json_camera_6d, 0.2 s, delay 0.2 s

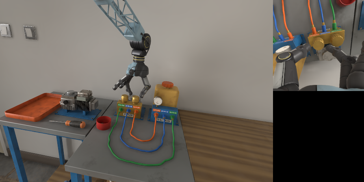R -3 11 816, -8 93 35, -91 -21 35, 45, tips 0 -35 176, 30 123 158, 0 33 178, -30 117 164. Camera 457, 8 -93 -35
{"arm": {"position": [-0.003, 0.011, 0.816], "rotation": [-0.404, 0.291, -0.867, -0.912, -0.210, 0.354], "gripper": 0.045, "thumb": [0.000, -0.035, 0.176], "index": [0.030, 0.123, 0.158], "middle": [0.000, 0.033, 0.178], "ring": [-0.030, 0.117, 0.164]}}

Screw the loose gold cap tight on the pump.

{"arm": {"position": [-0.002, 0.013, 0.817], "rotation": [0.299, 0.356, -0.885, -0.951, 0.036, -0.307], "gripper": 0.045, "thumb": [0.000, -0.035, 0.176], "index": [0.030, 0.124, 0.158], "middle": [0.000, 0.032, 0.178], "ring": [-0.030, 0.123, 0.159]}}
